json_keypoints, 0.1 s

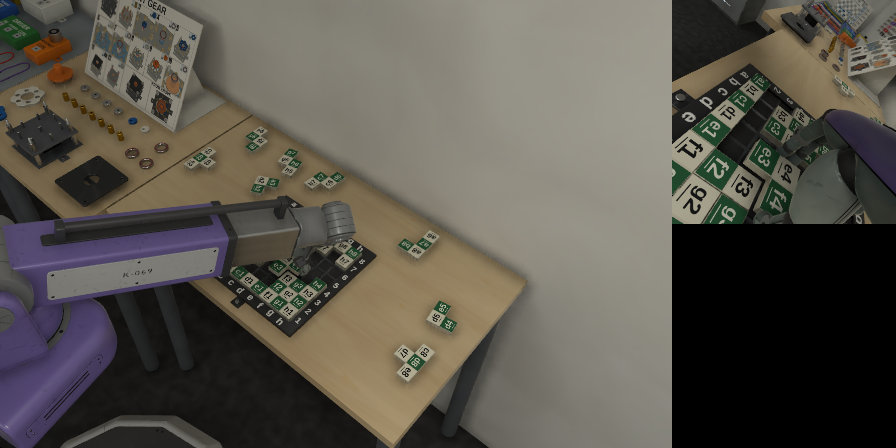R 523 -197 839, 0 1 -100, 19 98 1, 55, tips 15 12 122, 24 82 123, 7 82 123, -8 28 65, -17 31 57. Base. Camera -172 -684 1907, 59 32 -74, 50 -87 2
{"arm": {"points": [523.1, -197.9, 959.1, 515.5, -233.6, 838.8, 529.6, -160.2, 839.3], "thumb": [15.0, 11.9, 122.2], "index": [23.6, 81.6, 123.1], "middle": [6.6, 81.5, 123.2], "ring": [-8.0, 28.4, 65.0], "little": [-17.1, 31.0, 56.8]}, "base": [0.0, 0.0, 0.000]}

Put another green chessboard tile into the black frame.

{"arm": {"points": [523.4, -196.5, 949.5, 516.9, -226.1, 829.5, 528.3, -167.2, 829.4], "thumb": [15.7, 24.0, 120.6], "index": [23.6, 74.1, 123.0], "middle": [6.4, 74.0, 122.0], "ring": [-8.1, 28.4, 63.8], "little": [-16.6, 31.1, 57.4]}}
